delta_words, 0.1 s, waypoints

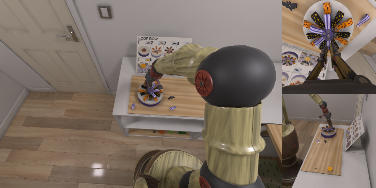R 55 721 508, -15 94 29, -89 0 -45, 9. Base. Camera 851, 0 86 51, 100 0 0

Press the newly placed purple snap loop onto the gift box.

R right 3 down 9 near 2 tipaway 7 tipleft 4 close 9 B500500500
